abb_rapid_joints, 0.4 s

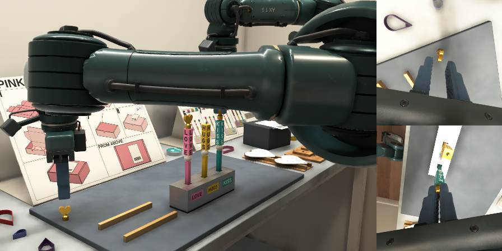R joints 111 22 -97 99 -70 88 -43, 421 -44 208, 0 0 -100, 88 47 0, 5. L joints 93 42 -101 75 95 -81 -91, 556 272 75, 1 -1 -100, 83 -56 1, 21. Torso joints 338. Base. Camera -101 686 370, 63 -75 -22, -76 -65 1
T_ROB_R: MoveAbsJ [111.3,22.4,-97.0,98.9,-70.4,88.3,-43.3], vmax, fine, tool0;
T_ROB_R: g_MoveTo 4.7;
T_ROB_L: MoveAbsJ [93.3,41.6,-101.0,75.3,95.0,-81.4,-91.1], vmax, fine, tool0;
T_ROB_L: g_MoveTo 21.2;
Set_torso [337.6];
Set_base [0.0,0.0,0.0];

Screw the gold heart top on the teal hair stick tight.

T_ROB_R: MoveAbsJ [115.6,21.6,-102.3,98.7,-66.7,84.7,3.9], vmax, fine, tool0;
T_ROB_R: g_MoveTo 0.0;
T_ROB_L: MoveAbsJ [93.2,41.6,-101.0,75.3,95.0,-81.3,-91.1], vmax, fine, tool0;
Set_base [-0.2,-0.1,0.0];
